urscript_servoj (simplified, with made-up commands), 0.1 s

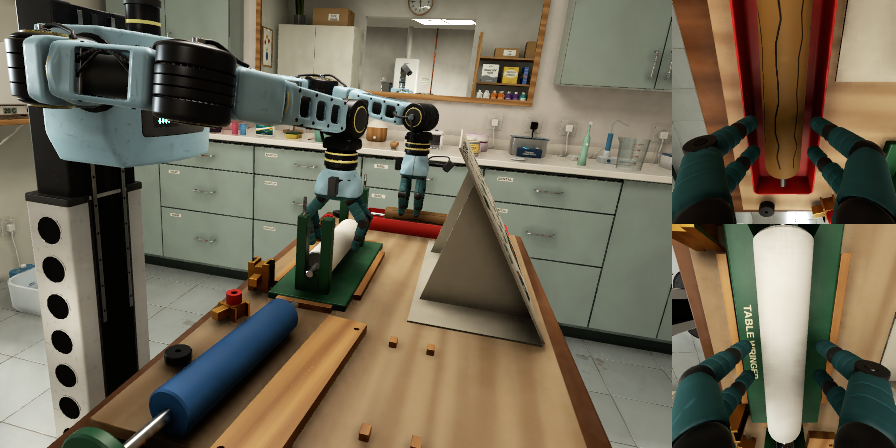R joints 89 16 -97 90 -91 82 -107, 456 0 77, 0 1 -100, 100 1 0, 66, tips 19 -41 131, 19 41 131, -19 42 131, -19 -41 131. L joints 87 51 -94 76 -91 83 -65, 554 334 74, 0 0 -100, 1 -100 0, 53, tips 18 35 131, 19 -35 131, -19 -35 131, -19 35 131. Torso joints 655. Base. Camera 666 -779 340, -25 93 -28, 96 28 6
right: servoj([1.5585, 0.2778, -1.6898, 1.5660, -1.5828, 1.4398, -1.8639])
right: rq_move(104)
right: set_thumb([0.019, -0.041, 0.131])
right: set_index([0.019, 0.041, 0.131])
right: set_middle([-0.019, 0.042, 0.131])
right: set_ring([-0.019, -0.041, 0.131])
left: servoj([1.5157, 0.8960, -1.6330, 1.3218, -1.5803, 1.4534, -1.1352])
left: rq_move(133)
left: set_thumb([0.018, 0.035, 0.131])
left: set_index([0.019, -0.035, 0.131])
left: set_middle([-0.019, -0.035, 0.131])
left: set_ring([-0.019, 0.035, 0.131])
set_torso([0.655])
set_base([0.000, 0.000, 0.0000])

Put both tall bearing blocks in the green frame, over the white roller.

right: servoj([1.6177, 0.2854, -1.6417, 1.5814, -1.5276, 1.5050, -1.8605])
right: set_index([0.019, 0.042, 0.131])
right: set_middle([-0.019, 0.041, 0.131])
right: set_ring([-0.019, -0.042, 0.131])
left: servoj([1.5983, 0.9414, -1.6207, 1.4025, -1.5506, 1.5401, -1.1634])
set_torso([0.658])
